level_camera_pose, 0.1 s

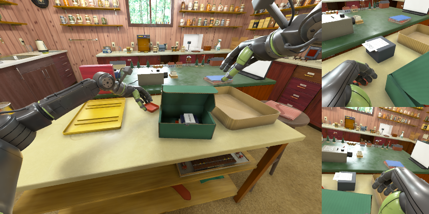R 211 106 390, -37 85 38, 31 -28 91, 52, tips 15 13 124, 21 80 125, 4 80 125, -13 81 122, -27 83 109. L -68 297 512, 60 79 -12, -21 1 -98, 70, tips 15 -4 124, 21 -89 125, 4 -90 126, -12 -90 122, -27 -88 110. Base. Head 10 32. Camera 415, 0 52 85, 100 0 0
R553527348463585538531472591052t500500500i500500500m500500500r500500500l500500500 L483574378560579488479501402070t500500500i500500500m500500500r500500500l500500500 B500500500 E500500

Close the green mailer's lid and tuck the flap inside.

R541527352470587540524466591052l500500499 L485577383555581481468500405071l499496499
